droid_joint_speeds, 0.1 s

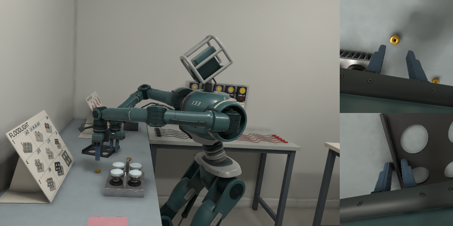R joints 100 68 -122 110 -94 67 -13, 402 -342 17, 0 1 -100, 81 -58 0, 20. L joints 92 -12 -104 45 -78 81 33, 531 -91 85, 0 -1 -100, -39 -92 1, 42. Torso joints 353. Base. Camera 752 1159 574, -41 -89 -20, -91 40 9

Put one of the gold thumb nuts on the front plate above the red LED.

[0.00, -0.01, 0.00, -0.01, 0.00, 0.00, 0.00, 1.00, 0.00, 0.00, 0.00, 0.00, 0.00, 0.00, 0.00, 0.62, 0.000, 0.000, 0.000, 0.00]
